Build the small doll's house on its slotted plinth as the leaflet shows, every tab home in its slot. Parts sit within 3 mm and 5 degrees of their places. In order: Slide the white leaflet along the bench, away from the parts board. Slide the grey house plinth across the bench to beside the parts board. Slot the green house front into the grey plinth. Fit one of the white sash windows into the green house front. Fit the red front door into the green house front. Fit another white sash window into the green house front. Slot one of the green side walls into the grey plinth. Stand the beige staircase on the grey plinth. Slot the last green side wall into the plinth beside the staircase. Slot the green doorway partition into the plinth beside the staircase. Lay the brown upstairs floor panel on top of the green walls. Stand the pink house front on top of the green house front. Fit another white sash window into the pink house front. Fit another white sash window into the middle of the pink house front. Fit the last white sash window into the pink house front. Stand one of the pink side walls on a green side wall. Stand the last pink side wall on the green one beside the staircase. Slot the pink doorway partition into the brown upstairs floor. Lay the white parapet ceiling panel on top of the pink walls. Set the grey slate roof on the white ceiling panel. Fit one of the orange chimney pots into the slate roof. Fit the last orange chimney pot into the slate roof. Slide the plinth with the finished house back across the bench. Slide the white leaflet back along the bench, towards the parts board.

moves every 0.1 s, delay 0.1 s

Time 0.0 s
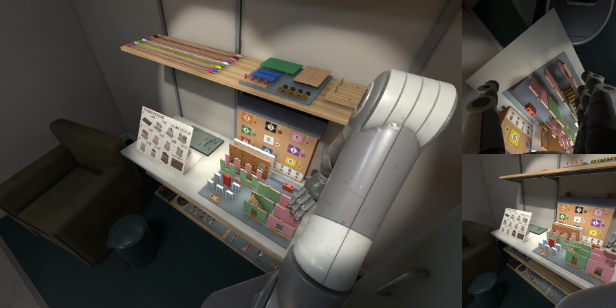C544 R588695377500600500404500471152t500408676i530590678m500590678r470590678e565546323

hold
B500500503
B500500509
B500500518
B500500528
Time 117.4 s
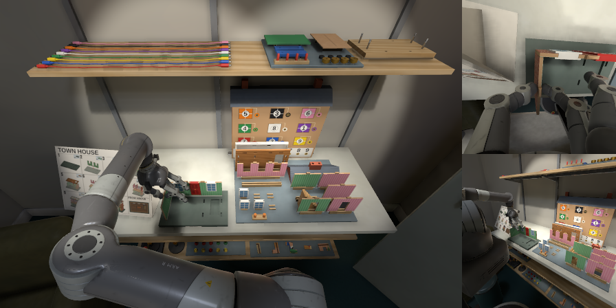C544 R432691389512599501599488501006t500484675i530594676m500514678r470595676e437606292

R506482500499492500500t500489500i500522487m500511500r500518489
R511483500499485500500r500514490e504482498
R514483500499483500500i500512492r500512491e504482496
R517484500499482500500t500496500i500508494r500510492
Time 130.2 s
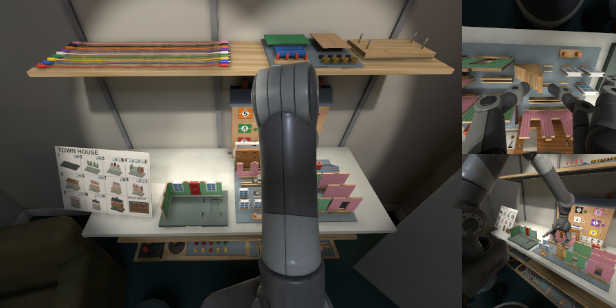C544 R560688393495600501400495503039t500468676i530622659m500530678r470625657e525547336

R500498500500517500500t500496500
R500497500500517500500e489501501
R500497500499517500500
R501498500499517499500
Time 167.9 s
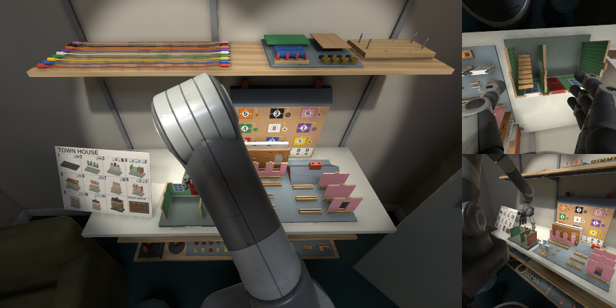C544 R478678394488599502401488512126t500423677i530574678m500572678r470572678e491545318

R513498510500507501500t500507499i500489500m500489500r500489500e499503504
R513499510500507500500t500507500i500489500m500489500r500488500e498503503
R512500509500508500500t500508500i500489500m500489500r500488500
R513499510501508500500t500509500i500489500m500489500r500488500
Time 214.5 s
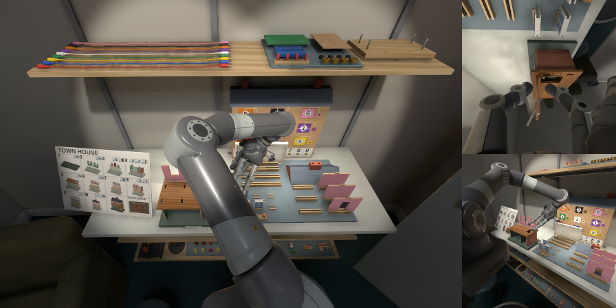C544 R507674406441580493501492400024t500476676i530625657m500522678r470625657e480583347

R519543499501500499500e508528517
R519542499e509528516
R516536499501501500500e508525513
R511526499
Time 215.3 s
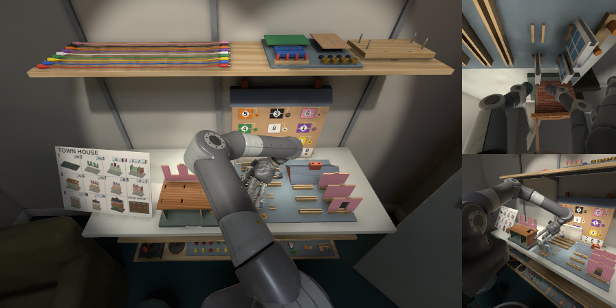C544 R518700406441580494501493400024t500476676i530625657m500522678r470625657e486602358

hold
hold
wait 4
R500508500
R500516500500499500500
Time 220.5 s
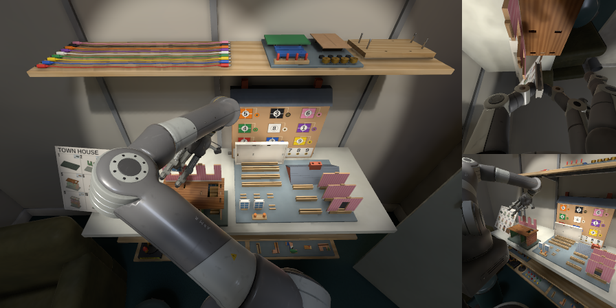C544 R450648398433574492502491400006t500483675i530595676m500513678r470595676e455578315

R487498520502500502500
R495499511
hold
R501500500
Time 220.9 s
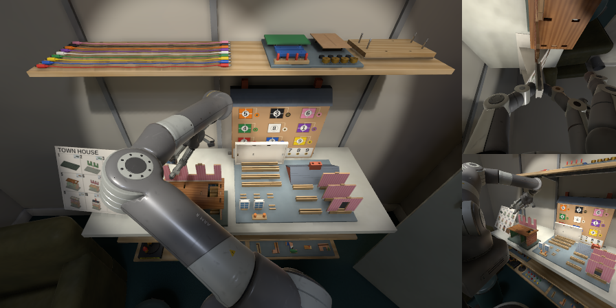C544 R445647405432573492503492400006t500483675i530595676m500513678r470595676e455583320

hold
hold
hold
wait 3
R500502501
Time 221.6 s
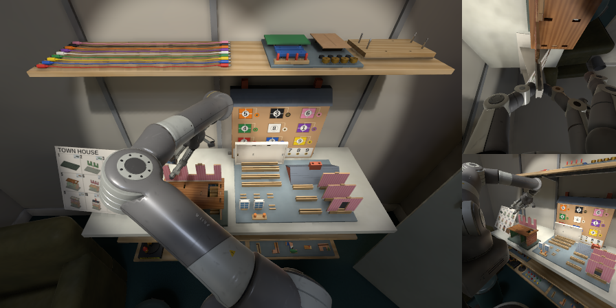C544 R445647405432573493502492400006t500483675i530595676m500513678r470595676e455583320

R500505501500499500500
R500507501
R501506501
R501504500
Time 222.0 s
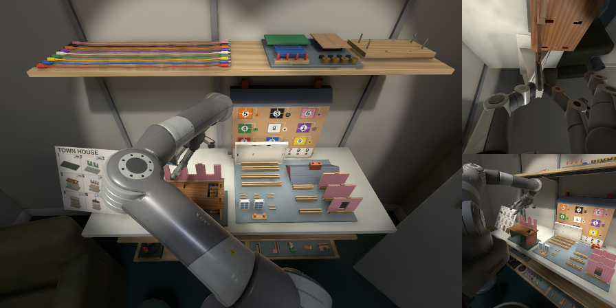C544 R445650406432573492503492400006t500483675i530595676m500513678r470595676e455584321

R502502500
R502500500
R502500500500500499500
R500500500500500497500
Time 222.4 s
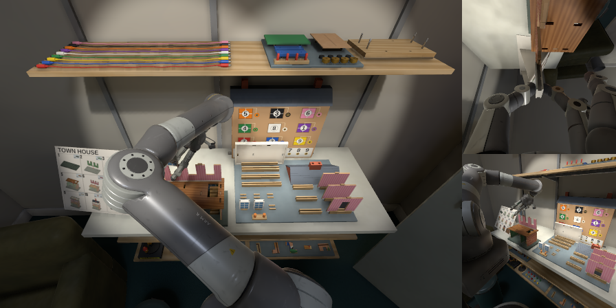C544 R445650406432573492503492400006t500483675i530595676m500513678r470595676e455584321

R498500500500500495500e494508496
R497500500500500494500
R497501500500500495500
R498502500500500496500
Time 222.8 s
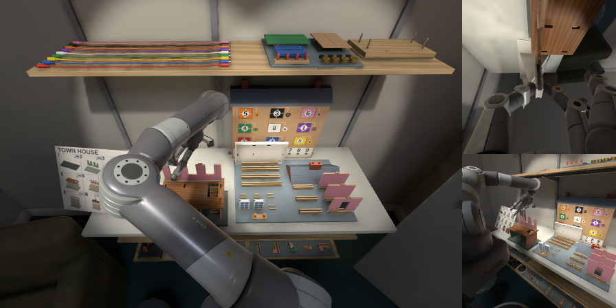C544 R444651406438578492503492400006t500483675i530595676m500513678r470595676e453587319

R498503500500500497500
R498503499500500498500
R498503499500500498500
hold
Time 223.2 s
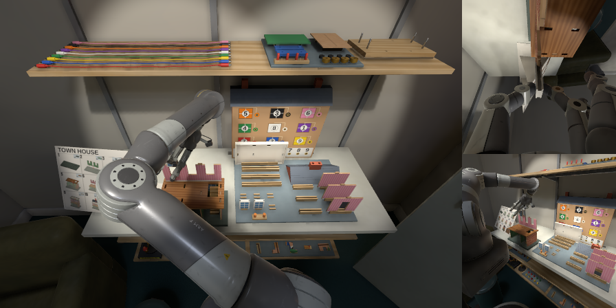C544 R444652406441581492502492400006t500483675i530595676m500513678r470595676e451588319

hold
hold
R501511500
R500522500
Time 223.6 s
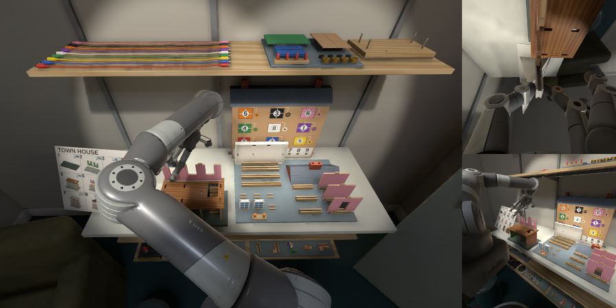C544 R443654406442581492502492400006t500483675i530595676m500513678r470595676e451590319

R500525501
R501523500
R501518500
R500511500
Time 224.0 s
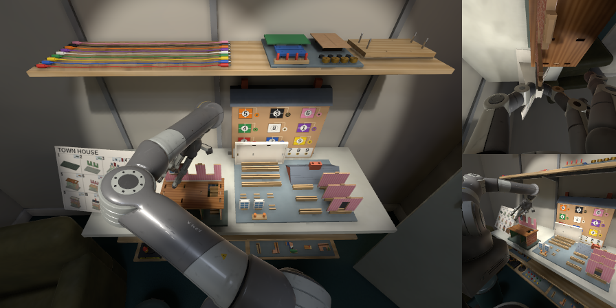C544 R444663406442581492502492400006t500483675i530595676m500513678r470595676e449595320

R500505500
hold
R500501500
hold
Rt500510496m500484493
Rt500503499m500495498
R500500499t500499500m500501500
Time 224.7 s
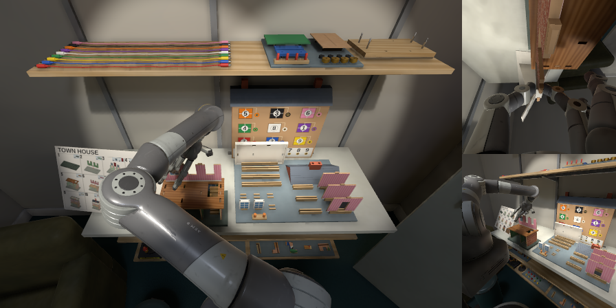C544 R443665406442581492502492400006t500483675i530595676m500513678r470595676e449596320

Rt500498500m500502500
R500499500t500496500m500503500
R500495500t500496500m500503500
R500489500t500493500i500514492m500507500r500514493
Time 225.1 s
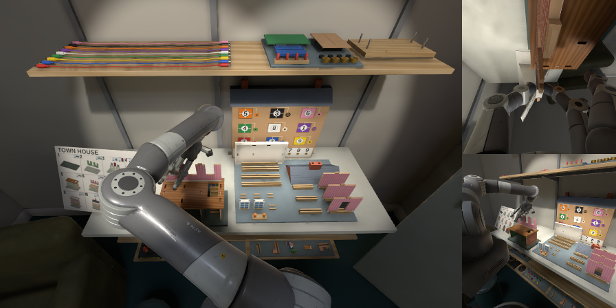C544 R444665406442581492502492400011t500481675i530595676m500516678r470595676e449596320

R500484500t500496500i500520489r500520489
R502482500t500497500i500520488m500504500r500522486
R514480496501500500500i500517488r500515489e503487497
R527480492502501500500i500511491r500511491e506480496
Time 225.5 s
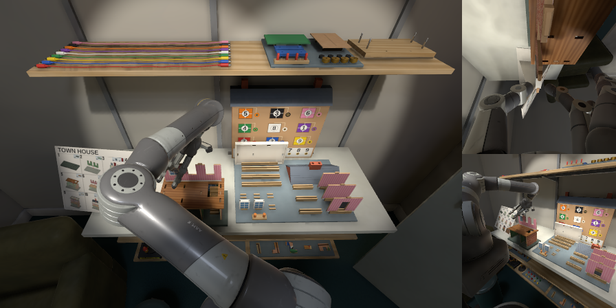C544 R445658405442581492502492400023t500476676i530614665m500522678r470615665e450591319

R537486487i500508494e509475497
R542493484501500499500
R544500483501500499500i500502499r500502498
R544505481
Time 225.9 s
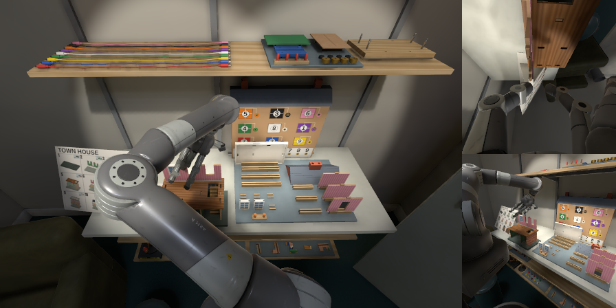C544 R459653400442581495501495400023t500476676i530624657m500522678r470623658e453583317

R544511483500500499500
R543515485500501499500
R541520487
R540523490500500500500
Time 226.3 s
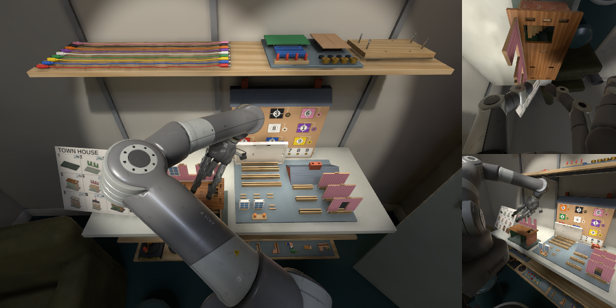C544 R478657393442582497500496400023t500476676i530624657m500522678r470624657e459576320

R538528493
R536532496
R533535498499500499500
R531536500e516522531
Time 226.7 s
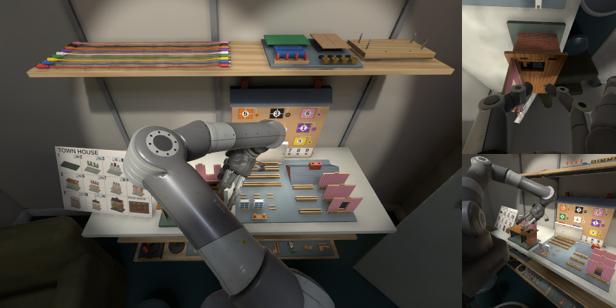C544 R495670389442581497500496400023t500476676i530624657m500522678r470624657e466577331

R530537501499500500500e516525531
R530537502499500500500
R528536502499500500500
R525534502
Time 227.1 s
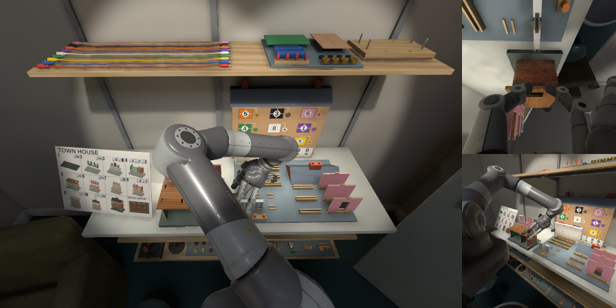C544 R509686389441581495500494400023t500476676i530624657m500522678r470624657e475587345

R520527501499500499500
R514518501
R507509500
hold
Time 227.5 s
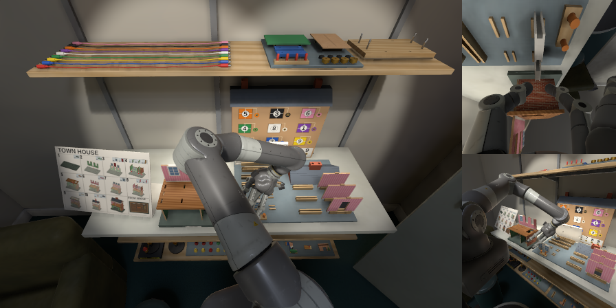C544 R518699390441580493501493400023t500476676i530624657m500522678r470624657e482596354

hold
hold
hold
hold
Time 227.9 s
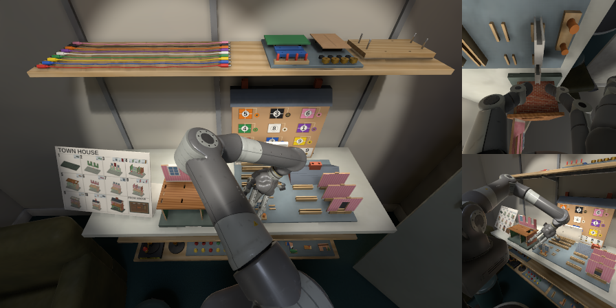C544 R518699390441581494501493400023t500476676i530624657m500522678r470624657e482596354

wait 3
R499508501
R498517501501500501500
R499519500
R500516500500500500500
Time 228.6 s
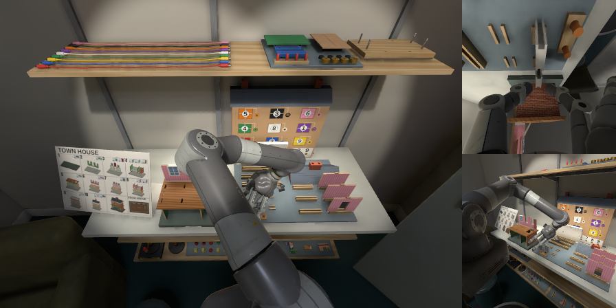C544 R518703390441581494501493400023t500476676i530624657m500522678r470624657e482599355

R500509500
hold
hold
Rt500503500m500496500
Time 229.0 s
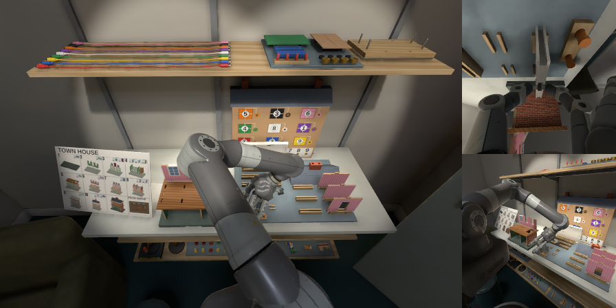C544 R518707390441580494501493400023t500476676i530624657m500522678r470624657e482602356

R500500500t500504500m500495500
Rt500504500m500495500
Rt500504500m500495500
Rt500504500m500495500
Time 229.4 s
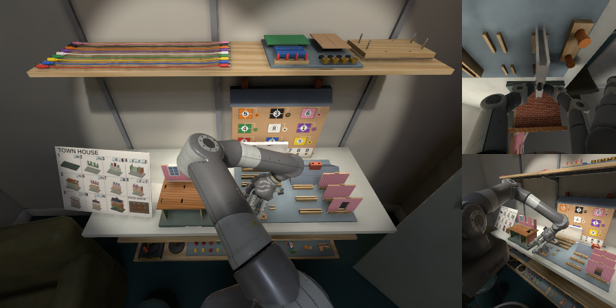C544 R518707390441581494501493400014t500479675i530624657m500517678r470624657e482602356

Rt500504500m500495500
Rt500504500m500495500
Rt500502499m500495498
Rt500507497i500496503m500488494r500496504
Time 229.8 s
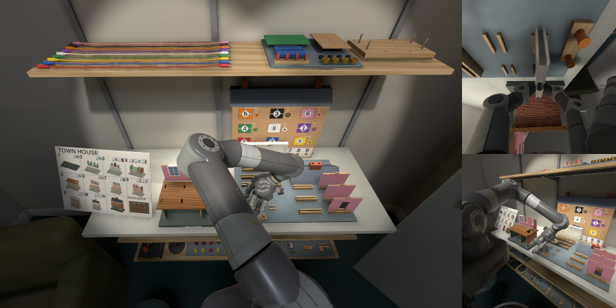C544 R518707390441581494501493400009t500482676i530624657m500514679r470624657e482602356

Rt500512495i500493506m500480490r500493506
Rt500513494i500493506m500479490r500493506
Rt500514495i500492506r500492506
Rt500513495i500492506r500492506
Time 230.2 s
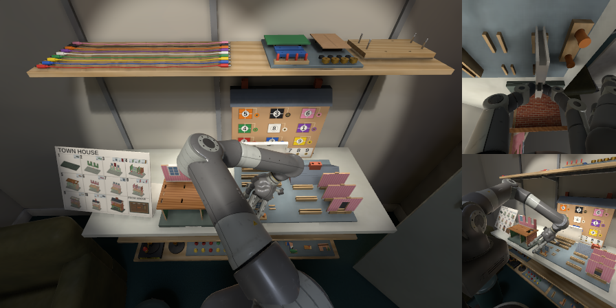C544 R518707390441581494501493400006t500483675i530618663m500512677r470618662e482602356

Ri500492506r500492506
Ri500492505r500492505
R500499500i500492505r500492505
R500496500i500494504r500492505
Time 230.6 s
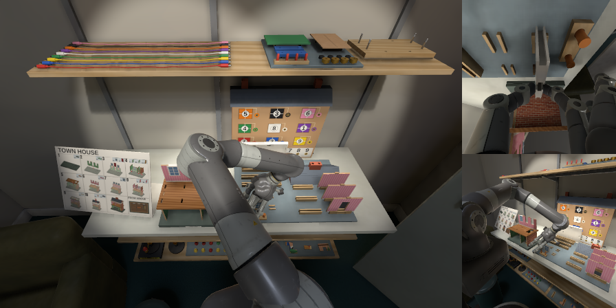C544 R518707390441581494501493400006t500483675i530606671m500512677r470607670e482602356

R499490500i500493504r500492505e497496497
R496477501i500495503r500492504
R491465502i500498501r500495502
R487456504500499501500i500498500r500497501
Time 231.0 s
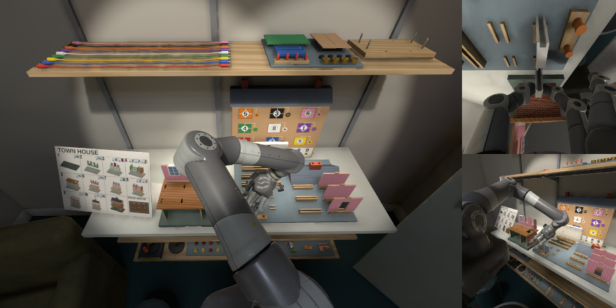C544 R516697391441581494501494400006t500483675i530601674m500512677r470598675e480595353

R484453505i500499500r500497501
R482452505499499501500i500498501
R479453505i500496502e493471479
R476455505500500502500e492475478
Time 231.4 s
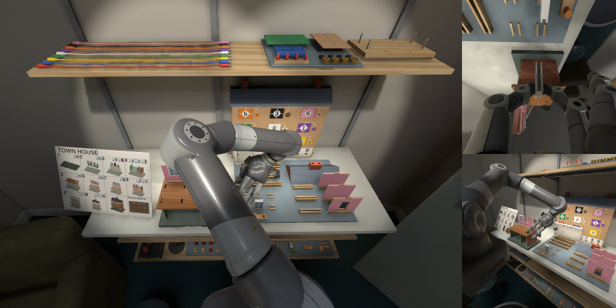C544 R509679393441580494502493400006t500483675i530599674m500512677r470595676e478584346

R474457506e492477478
R471459506500500503500
R468461506500500503500
R465464508500500503500
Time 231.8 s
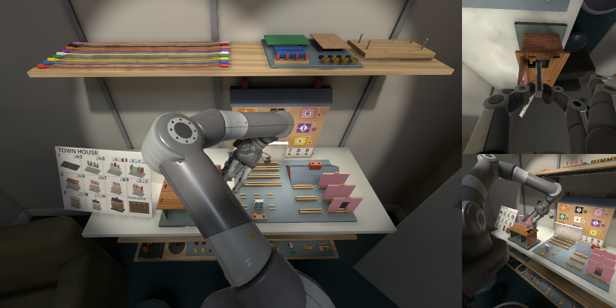C544 R497660395438578494501493400006t500483675i530596676m500512677r470595676e474573336

R462466509501500503500
R460470510501501504500
R459475510501501504500
R459487513500500504500
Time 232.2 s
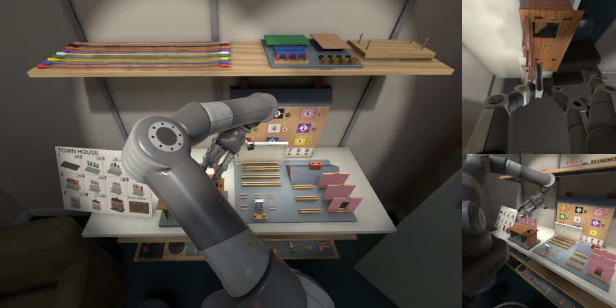C544 R480645399435576495501495400006t500483675i530596676m500512677r470595676e469568326

R460499515498499504500
R471510514e490520507
R485516509499500502500e492519507
R494511504
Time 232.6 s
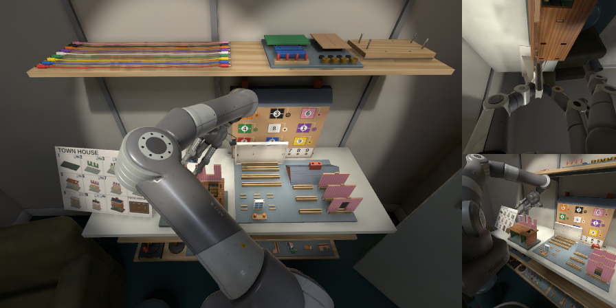C544 R464647405432573493502492400006t500483675i530596676m500512677r470595676e463576326

hold
hold
hold
hold
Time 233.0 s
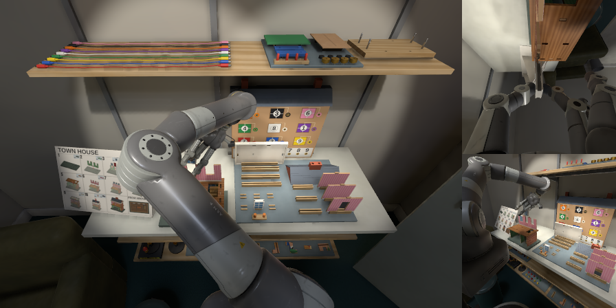C544 R464647406432573493502492400006t500483675i530596676m500512677r470595676e463577327

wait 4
R499503500501499500500
R498506499502499499500
R498507499
R500506500
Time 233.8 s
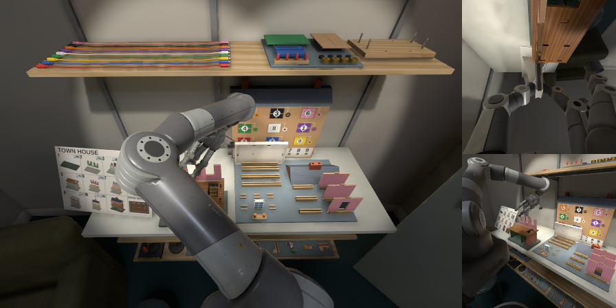C544 R463649406432573494503494400006t500483675i530596676m500512677r470595676e462577326

R502504500
hold
R501500500
R501500500
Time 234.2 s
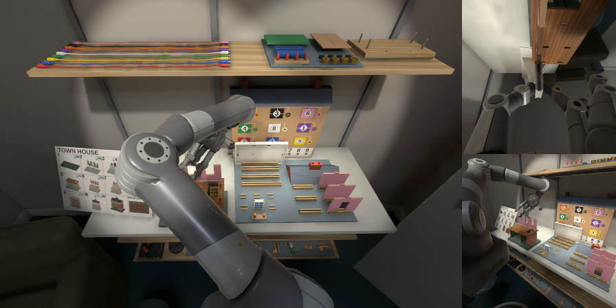C544 R464651406432573494503494400006t500483675i530596676m500512677r470595676e462578327

R500500500500500498500
R498500500501500495500
R497501500501500494500
R497501500500500495500
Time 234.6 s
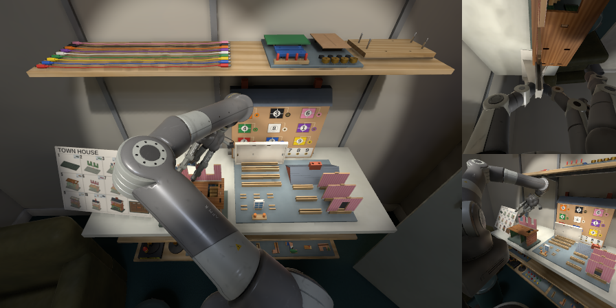C544 R463651406436577495502495400006t500483675i530596676m500512677r470595676e460579325

R498501500500500496500
R498502500500499497500
R498504499500500498500
R499504500500500498500
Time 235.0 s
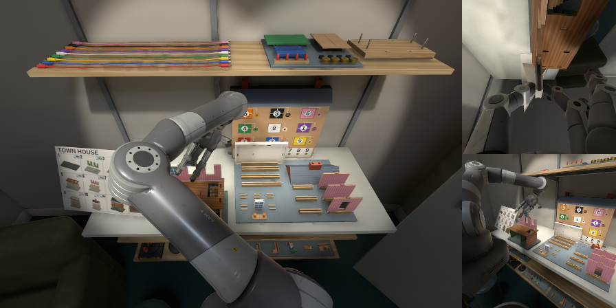C544 R462652406440580494503495400006t500483675i530596676m500512677r470595676e458581324

R499502500
hold
hold
R501510500
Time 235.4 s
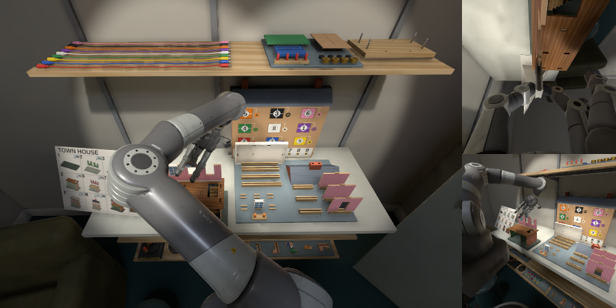C544 R462653406441581494503494400006t500483675i530596676m500512677r470595676e457583323

R501521500
R500526500
R500524500
R500517500
